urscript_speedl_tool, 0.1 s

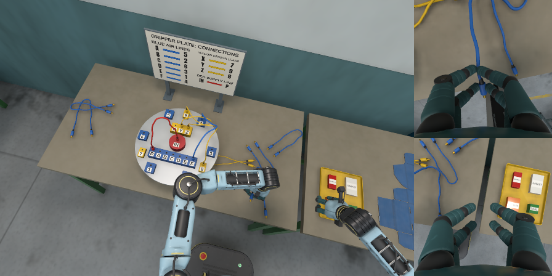R 547 948 157, 7 90 42, 100 -6 -5, 23, tips 19 -19 131, 19 20 131, -19 20 131, -19 -20 131. L 284 1045 217, 0 100 0, 88 0 -47, 0, tips 19 -3 127, 19 -18 132, -19 -12 130, -19 11 130. Base. Camera 1939, 6 91 41, 100 -7 0

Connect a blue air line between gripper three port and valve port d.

speedl(in_tool([0.000, 0.000, 0.000, 0.00, 0.00, 0.00]), a=5) # right
rq_move(202) # right
set_thumb([0.000, 0.000, 0.000]) # right
set_index([0.000, 0.000, 0.000]) # right
set_middle([0.000, 0.000, 0.000]) # right
set_ring([0.000, 0.000, 0.000]) # right
speedl(in_tool([0.007, -0.010, 0.075, 0.00, 0.00, 0.00]), a=5) # left
rq_move(255) # left
set_thumb([0.000, 0.000, 0.000]) # left
set_index([0.000, 0.000, 0.000]) # left
set_middle([0.000, 0.000, 0.000]) # left
set_ring([0.000, 0.000, 0.000]) # left
set_base([0.000, 0.000, 0.00])
